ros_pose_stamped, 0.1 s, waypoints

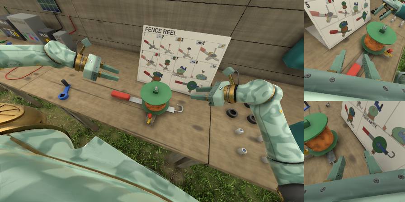R 540 -1 88, 16 80 -58, 98 -20 0, 48. L 418 361 146, 51 -67 -54, -79 -61 0, 43. Base. Camera 161 35 454, 53 28 -80, 47 -88 0
right_pose: {position: {x: 0.5399, y: -0.0011, z: 0.0882}, orientation: {x: -0.689, y: -0.561, z: -0.354, w: 0.291}}
right_gripper: {position: 0.0479}
left_pose: {position: {x: 0.4179, y: 0.3609, z: 0.1461}, orientation: {x: 0.789, y: -0.385, z: 0.430, w: 0.213}}
left_gripper: {position: 0.0428}
base: {forward: 0.0000, left: 0.0000, turn_left: 0.000}

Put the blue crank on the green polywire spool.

right_pose: {position: {x: 0.5399, y: -0.0007, z: 0.0876}, orientation: {x: -0.690, y: -0.558, z: -0.357, w: 0.292}}
left_pose: {position: {x: 0.4028, y: 0.4363, z: 0.1370}, orientation: {x: 0.823, y: -0.305, z: 0.449, w: 0.170}}
base: {forward: -0.0003, left: 0.0001, turn_left: 0.000}
